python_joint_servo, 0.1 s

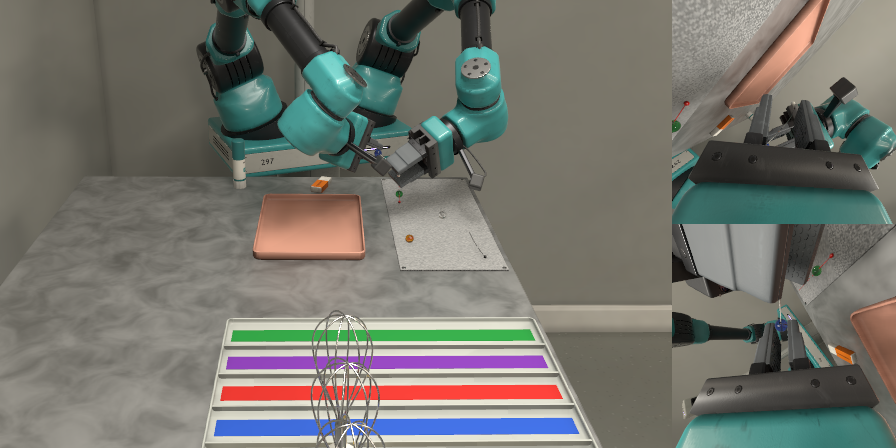R joints -1 52 69 36 90 -26, 650 -124 105, -44 77 -46, 13 -45 -88, 13. L joints -15 59 67 55 53 8, 725 -100 87, 4 -89 -45, 45 -38 81, 30. Camera 1882 -697 559, -84 35 -41, 38 93 1
right.servo_j([-0.024, 0.911, 1.204, 0.620, 1.576, -0.462])
right.gripper.move(0.013)
left.servo_j([-0.259, 1.025, 1.177, 0.958, 0.924, 0.146])
left.gripper.move(0.030)

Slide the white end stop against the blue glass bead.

right.gripper.move(0.000)
left.servo_j([-0.255, 1.043, 1.151, 0.957, 0.913, 0.308])
